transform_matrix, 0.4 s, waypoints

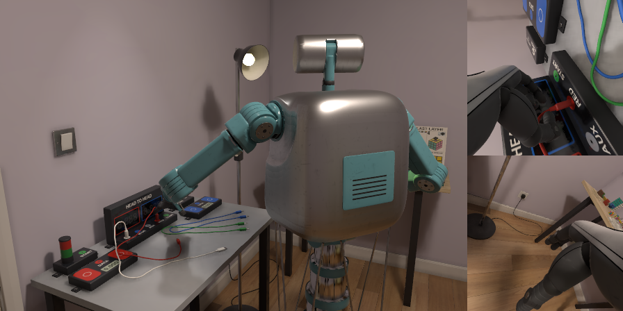R 367 -360 -12, 0 0 -100, 100 0 0, 96, tips 15 -12 123, 21 106 124, 4 106 125. L 560 460 70, 41 64 -65, -82 56 4, 10, tips 17 -29 107, 18 -65 108, 6 -44 75. Base. Camera -921 712 657, 90 -37 -23, -38 -92 -1
right matrix: -0.001 1.000 0.000 0.367 1.000 0.001 -0.001 -0.360 -0.001 0.000 -1.000 -0.012; gripper: 0.096; thumb: 0.015 -0.012 0.123; index: 0.021 0.106 0.124; middle: 0.004 0.106 0.125
left matrix: -0.388 -0.825 0.411 0.560 -0.517 0.565 0.643 0.460 -0.763 0.037 -0.646 0.070; gripper: 0.010; thumb: 0.017 -0.029 0.107; index: 0.018 -0.065 0.108; middle: 0.006 -0.044 0.075
base: 0.000 0.000 0.000

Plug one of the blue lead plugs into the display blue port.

right matrix: -0.001 1.000 -0.001 0.367 1.000 0.001 -0.001 -0.360 -0.001 -0.001 -1.000 -0.012
left matrix: -0.344 -0.904 0.255 0.539 -0.828 0.420 0.372 0.363 -0.443 -0.083 -0.892 0.097
